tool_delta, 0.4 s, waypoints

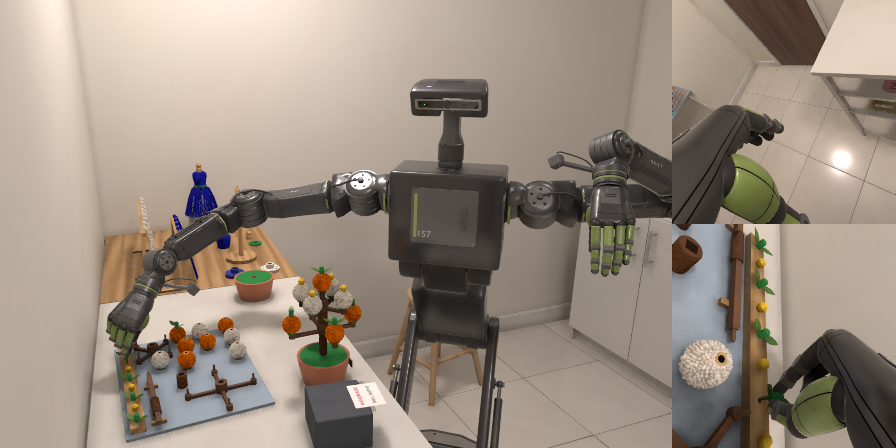R -495 668 1177, -35 94 -5, -9 -9 -99, 0, tips 15 36 124, 16 55 125, 6 44 66, -10 41 59, -21 41 53. L 501 391 1037, 0 100 0, 32 0 95, 96, tips 15 12 123, 21 -106 124, 4 -106 125, -13 -107 122, -28 -104 102. Base. Camera 721, 0 29 96, 100 1 0

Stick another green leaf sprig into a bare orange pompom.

R497494469501500503500t501506498i501495498m500500500r499501499l500500500 L500500500
